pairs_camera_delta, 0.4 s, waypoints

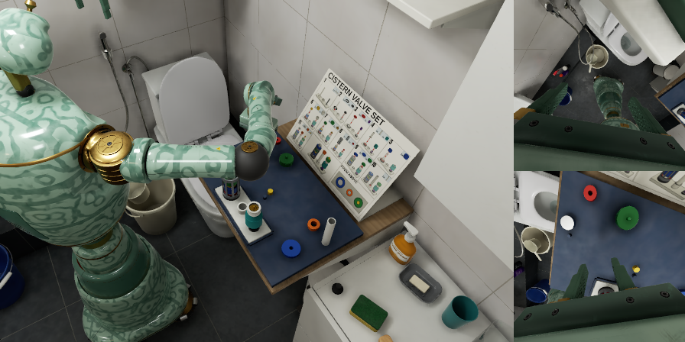R 4 -89 1321, -1 62 79, 88 39 -29, 43. L -534 -529 1320, -1 61 79, 87 40 -30, 110. Base. Camera 1115, 1 -61 -79

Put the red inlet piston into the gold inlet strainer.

R: position x=+65 y=-41 z=+108 rotation rx=+0.7 ry=-9.8 rz=-13.4 | L: position x=+0 y=+0 z=+0 rotation rx=-0.1 ry=+0.0 rz=+0.0 | base forward=+0 left=+0 turn_left=+0.0
